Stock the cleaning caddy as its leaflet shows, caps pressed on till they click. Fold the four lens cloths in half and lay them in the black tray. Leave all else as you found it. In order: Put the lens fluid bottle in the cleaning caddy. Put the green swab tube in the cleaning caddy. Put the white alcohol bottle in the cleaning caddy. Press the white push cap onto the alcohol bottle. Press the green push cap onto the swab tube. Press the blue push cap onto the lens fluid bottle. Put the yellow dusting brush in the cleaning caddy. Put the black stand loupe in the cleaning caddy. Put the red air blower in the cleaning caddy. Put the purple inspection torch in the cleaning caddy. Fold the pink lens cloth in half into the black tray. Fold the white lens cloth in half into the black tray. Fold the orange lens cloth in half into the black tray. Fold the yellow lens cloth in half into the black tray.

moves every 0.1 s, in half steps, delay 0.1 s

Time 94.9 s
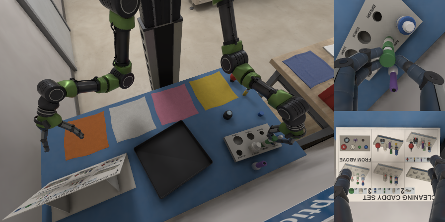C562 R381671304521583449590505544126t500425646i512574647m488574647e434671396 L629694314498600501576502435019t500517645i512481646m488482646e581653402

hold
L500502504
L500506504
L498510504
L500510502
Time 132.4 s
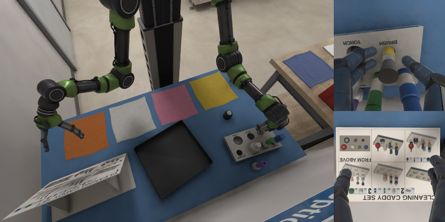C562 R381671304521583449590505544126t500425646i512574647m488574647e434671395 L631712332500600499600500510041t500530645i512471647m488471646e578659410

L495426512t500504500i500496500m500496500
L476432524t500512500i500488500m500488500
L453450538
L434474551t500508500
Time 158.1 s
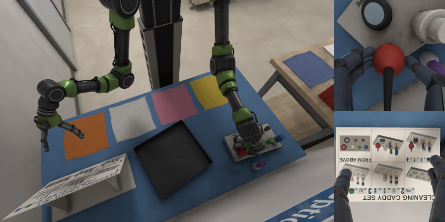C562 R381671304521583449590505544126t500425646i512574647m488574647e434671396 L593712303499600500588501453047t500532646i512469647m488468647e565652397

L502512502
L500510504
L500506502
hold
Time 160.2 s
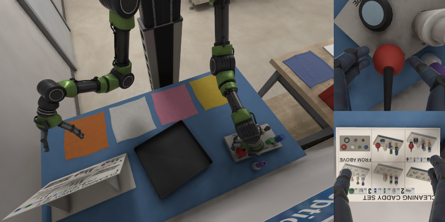C562 R381671304521583449590505544126t500425646i512574647m488574647e434671396 L593713303499600500588501453065t500542646i512459647m488459647e565652397

L502460502
L500444502
L500432502
L500420504
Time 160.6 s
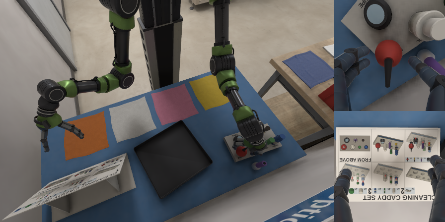C562 R381671304521583449590505544126t500425646i512574647m488574647e434671396 L593704303499600500588501453065t500542646i512459647m488459647e565653398

L502412504
L504408502
L506408498t500496500i500504500m500504500
L519418486500496500500t500489500i500512500m500512500
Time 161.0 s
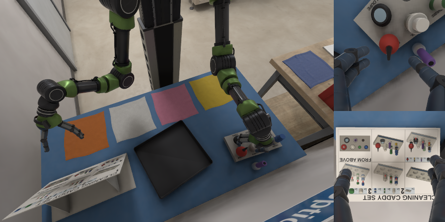C562 R381671304521583449590505544126t500425646i512574647m488574647e434671396 L594689303499600500588501453064t500541646i512460647m488460647e566651396

L536430473500494500500t500496500i500503500m500503500
L554450458500490500500t500498500i500502500m500502500
L562468449500488500500t500499500i500501500m500501500
L565480447500488498500t500495499i500505499m500505499
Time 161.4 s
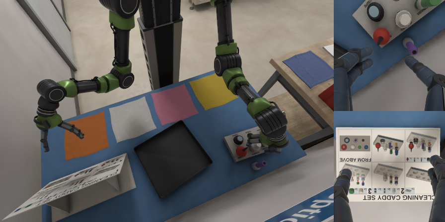C562 R381671304521583449590505544126t500425646i512574647m488574647e434671396 L601680297499600500590501457053t500535646i512465647m488465647e570642388

L562484453500488498500t500496500i500504500m500504500
L551486460500490498500t500498500i500502500m500502500
L543488467498492500500t500495499i500504499m500504499
L532490477498494500500t500498500i500502500m500502500
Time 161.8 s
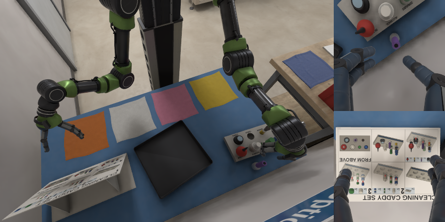C562 R381671304521583449590505544126t500425646i512574647m488574647e434671396 L611678289500600501593500463044t500531645i512469647m488469647e575629379

L523492486t500495499i500504499m500504499
Lt500501500i500500501m500500501
hold
Lt500502501
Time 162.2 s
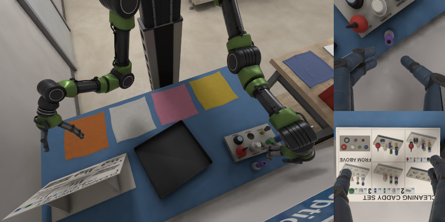C562 R381671304521583449590505544126t500425646i512574647m488574647e434671396 L613677286500600500594500465041t500529645i512471647m488471647e576625377

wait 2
R502502502 L502504502
R502514502e500516498 L502516502e500510496
R502534504e500534498 L502534504e500528496
R502552504e502550500 L500550504e500544498
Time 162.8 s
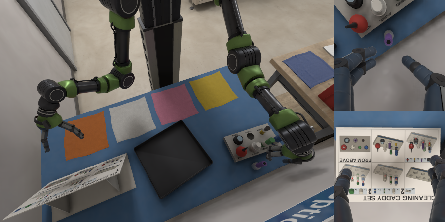C562 R381672304521583449590505544126t500425646i512574647m488574647e435673396 L613679286500600500594500465042t500530646i512471647m488471647e576627377

R500558502e502554502 L500558504e500548498
R500558502e502552500 L500558502e500546496
R500552502e500552500 L502552504e500546496
R502546504e498550498 L502546504e500546496
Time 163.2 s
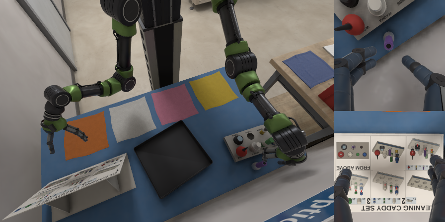C562 R381681304521583449590505544126t500425646i512574647m488574647e435680396 L613688286500600500594500465042t500530646i512471647m488471647e576634377

R502534504e497548494 L502534504e500544496
hold
hold
hold
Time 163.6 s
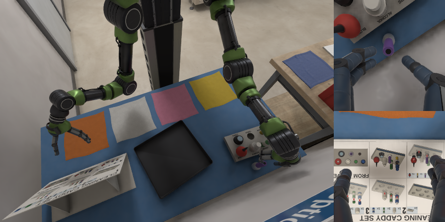C562 R381688304521583449590505544126t500425646i512574647m488574647e435688396 L613695286500600500594500465042t500530646i512471647m488471647e576642377

hold
L500508504
L500518504
L500532504500498500500
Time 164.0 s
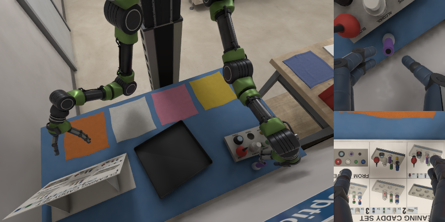C562 R381688305521583449590505544126t500425646i512574647m488574647e434688396 L613695286500600500594500465042t500530646i512471647m488471647e576642377

L502542504
L500548504
L500548502
L500540502
